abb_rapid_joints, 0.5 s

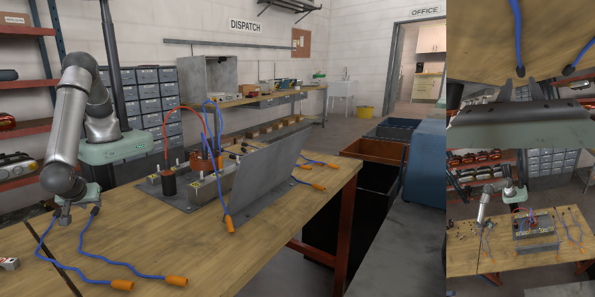R joints 25 61 -12 84 13 82 -5, 410 -227 48, -55 44 -71, -62 -79 -1, 35. Torso joints 591. Base. Camera 1250 -479 444, -66 69 -29, 73 68 -5
MoveAbsJ [25.3,61.2,-12.3,83.6,13.0,82.0,-5.0], vmax, fine, tool0;
g_MoveTo 35.2;
Set_torso [590.6];
Set_base [0.0,0.0,0.0];

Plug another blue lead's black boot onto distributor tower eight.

MoveAbsJ [24.3,59.8,-12.2,90.8,13.6,70.5,-5.9], vmax, fine, tool0;
